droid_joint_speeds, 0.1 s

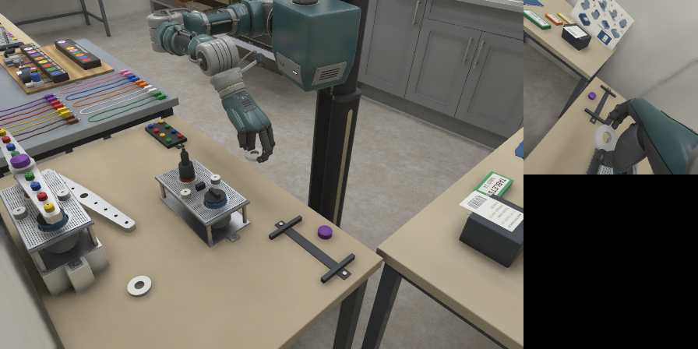R joints 91 0 -84 97 95 -59 -7, 344 274 967, 0 0 -100, -23 97 0, 41, tips 15 15 124, 24 71 125, 6 72 125, -10 41 59, -21 41 53. Torso joints 627. Base. Camera 666 937 1458, -36 -71 -60, -89 46 -1

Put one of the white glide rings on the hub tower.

[-0.10, 0.37, 0.12, -0.19, 0.25, -0.20, -0.62, 0.73, 0.000, 0.000, 0.000, 0.000, 0.000, 0.000, 0.000, 0.000, 0.000, 0.000, 0.000, 0.000, 0.000, 0.000, 0.000, 0.020, 0.000, 0.000, 0.00]
